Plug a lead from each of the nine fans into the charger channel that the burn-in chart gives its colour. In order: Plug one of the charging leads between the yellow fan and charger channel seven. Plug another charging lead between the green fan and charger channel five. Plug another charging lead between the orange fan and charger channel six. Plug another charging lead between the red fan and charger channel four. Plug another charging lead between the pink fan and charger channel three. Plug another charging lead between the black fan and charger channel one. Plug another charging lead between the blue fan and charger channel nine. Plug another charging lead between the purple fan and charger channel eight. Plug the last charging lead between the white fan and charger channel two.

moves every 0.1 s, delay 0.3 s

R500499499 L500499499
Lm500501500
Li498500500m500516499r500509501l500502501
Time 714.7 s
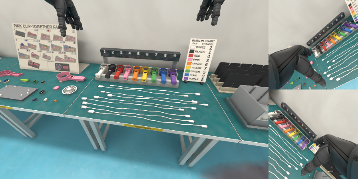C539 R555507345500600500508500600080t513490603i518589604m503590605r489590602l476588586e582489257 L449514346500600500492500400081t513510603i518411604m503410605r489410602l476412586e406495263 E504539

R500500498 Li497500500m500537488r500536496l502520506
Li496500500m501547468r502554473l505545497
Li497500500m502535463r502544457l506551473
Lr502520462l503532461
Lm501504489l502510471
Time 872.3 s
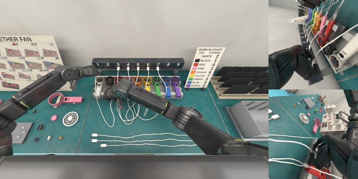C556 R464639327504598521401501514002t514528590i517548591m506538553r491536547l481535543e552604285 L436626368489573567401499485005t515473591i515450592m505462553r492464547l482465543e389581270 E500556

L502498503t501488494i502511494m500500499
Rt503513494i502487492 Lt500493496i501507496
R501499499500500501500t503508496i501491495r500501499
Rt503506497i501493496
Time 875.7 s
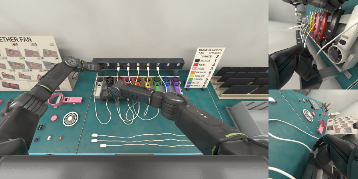C556 R453659335497598519400497499003t516528591i516548591m506538553r491537547l481535543e539594293 L437635382503577564400499506005t514474590i515449592m505462552r492464547l482465543e405585286 E500556

hold
R501499499500497499500 L500498499499498498500
R501498499500495498500 L500498500499496495500
R501498503 L500498503
R501498506 L501499505
L501498505
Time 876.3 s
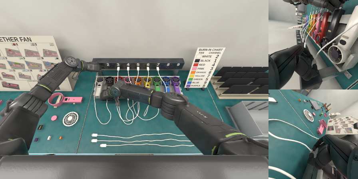C556 R453659335497598519400498497003t516527591i516548591m506538553r491537547l481535543e539594293 L437635382503577563400500504005t514474590i515449592m505462552r492464547l482465543e405585285 E500556

L501499503t501492496i501508496
Rt499508496i501492495 Lt501490495i502509495
Rt500510495i502490494 Lt501488495i502511495
Rt499512494i502489493 Lt501487494i502512494
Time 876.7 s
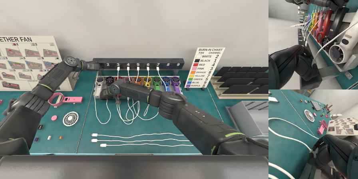C556 R453659337498598519400499495003t517527591i516548591m506538553r491537547l481535543e537593294 L437635384504577563400504502005t515474590i515449592m505462552r492464547l482465543e406585287 E500556

Rt500513493i503488492 Lt501485493i502514493
Rt500515492i503487491 Lt501484491i503515491
Ri502486490
hold
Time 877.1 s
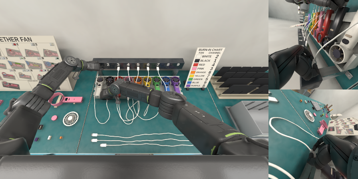C556 R453659337498598519400499495003t517527591i517548591m506538553r491537547l481535543e536593294 L437635384504577563400504502005t516474590i515449592m505462552r492464547l482465543e407585287 E500556

R502500502500498500500 L501500502500500501500
R502501504500496499500 L501500504500502503500
R501501505500496499500 L500500505500503503500
hold
